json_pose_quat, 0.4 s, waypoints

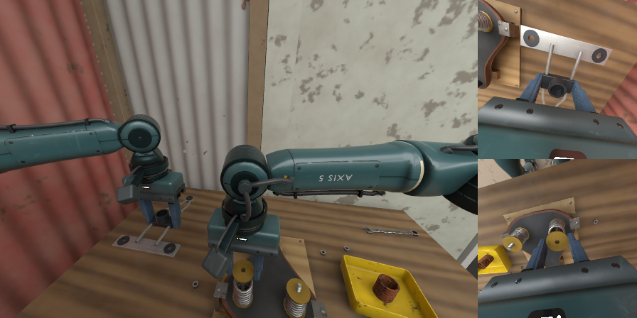R 324 46 154, 1 0 -100, 0 100 0, 41. L 384 245 182, 1 0 -100, -1 100 0, 56. Base. Camera 120 17 468, 90 17 -40, 18 -98 0
{"right": {"position": [0.324, 0.046, 0.154], "rotation": [0.006, -0.002, 1.000, 0.001], "gripper": 0.041}, "left": {"position": [0.384, 0.245, 0.182], "rotation": [0.005, -0.003, 1.000, -0.002], "gripper": 0.056}, "base": [0.000, 0.000, 0.000]}

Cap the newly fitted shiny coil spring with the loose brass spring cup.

{"right": {"position": [0.324, 0.046, 0.144], "gripper": 0.031}, "left": {"position": [0.384, 0.245, 0.183], "gripper": 0.046}}
